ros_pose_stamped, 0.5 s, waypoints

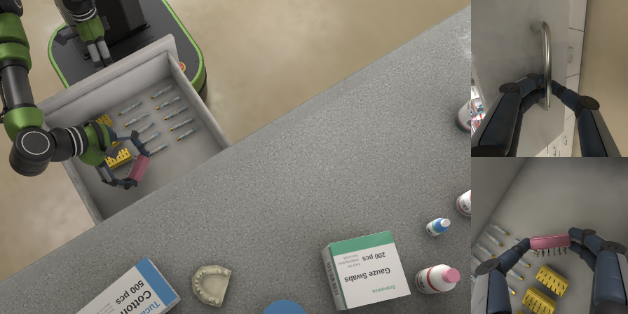R 582 -167 61, 46 42 -78, 54 -83 -13, 54, tips 0 -35 145, 12 36 147, -12 36 147. L 340 -111 48, 78 -14 -61, -60 11 -79, 0, tips 0 3 143, 12 -5 145, -12 -3 144. Camera 989 -164 1102, -28 18 -94, 54 84 0
right_pose: {position: {x: 0.5821, y: -0.1666, z: 0.0613}, orientation: {x: -0.909, y: -0.250, z: -0.297, w: 0.151}}
right_gripper: {position: 0.0540}
right_thumb: {thumb_x: 0.0000, thumb_y: -0.0350, thumb_z: 0.1448}
right_index: {index_x: 0.0115, index_y: 0.0362, index_z: 0.1465}
right_middle: {middle_x: -0.0115, middle_y: 0.0360, middle_z: 0.1465}
left_pose: {position: {x: 0.3399, y: -0.1107, z: 0.0476}, orientation: {x: -0.575, y: 0.690, z: -0.337, w: 0.282}}
left_gripper: {position: 0.0000}
left_thumb: {thumb_x: 0.0000, thumb_y: 0.0033, thumb_z: 0.1432}
left_index: {index_x: 0.0115, index_y: -0.0052, index_z: 0.1452}
left_middle: {middle_x: -0.0115, middle_y: -0.0030, middle_z: 0.1442}

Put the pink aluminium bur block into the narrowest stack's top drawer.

right_pose: {position: {x: 0.5756, y: -0.1551, z: 0.0683}, orientation: {x: -0.962, y: -0.088, z: -0.180, w: 0.187}}
right_gripper: {position: 0.0391}
right_thumb: {thumb_x: 0.0000, thumb_y: -0.0185, thumb_z: 0.1410}
right_index: {index_x: 0.0115, index_y: 0.0215, index_z: 0.1437}
right_middle: {middle_x: -0.0115, middle_y: 0.0223, middle_z: 0.1438}
left_pose: {position: {x: 0.3298, y: -0.1105, z: 0.0480}, orientation: {x: -0.575, y: 0.691, z: -0.336, w: 0.282}}
left_thumb: {thumb_x: 0.0000, thumb_y: -0.0079, thumb_z: 0.1375}
left_index: {index_x: 0.0115, index_y: 0.0032, index_z: 0.1412}
left_middle: {middle_x: -0.0115, middle_y: 0.0037, middle_z: 0.1408}
